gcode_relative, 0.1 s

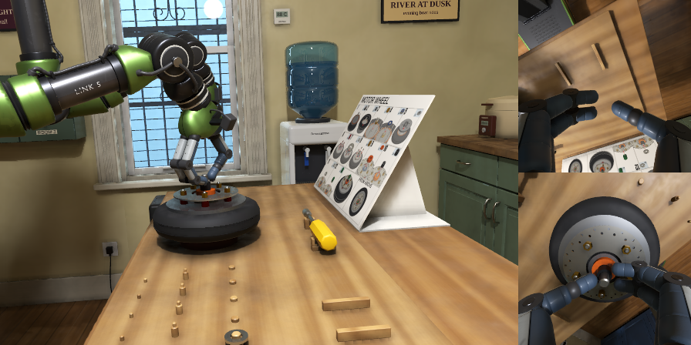R 445 -12 124, 0 0 -100, -67 -74 0, 18, tips 0 -18 129, 12 17 131, -12 18 132. L 444 360 168, 0 0 -100, 49 87 0, 16, tips 0 17 129, 12 -16 131, -12 -16 131. Base. Camera 486 -800 284, 7 98 -18, 100 -8 -4

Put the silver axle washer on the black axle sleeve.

T1 G91 G1 X0.0 Y0.0 Z0.0 A0.0 B0.0 C0.0 S27.8
T1 M100 (middle) 0.0 -0.4 -1.0
T2 G91 G1 X0.0 Y0.0 Z0.0 A0.0 B0.0 C0.0 S16.2
